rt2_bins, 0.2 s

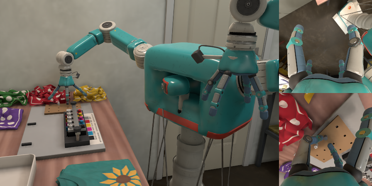R 319 -582 60, 0 -1 -100, 38 92 -1, 21, tips 0 -17 123, 96 0 108, 0 17 123, -90 0 114. L 316 333 302, 1 1 -100, 0 -100 -1, 126, tips 0 73 123, 73 0 123, 0 -73 123, -73 0 123. Base. Camera 817 598 488, -62 -73 -30, -77 64 3

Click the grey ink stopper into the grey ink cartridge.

0 128 128 122 128 128 127 212 128 128 128 128 128 128 128 128 128 128 128 128 128 128 128 128 128 128 0 128 128 128 128 128 128 128 128 128 128 128 128 128 128 128
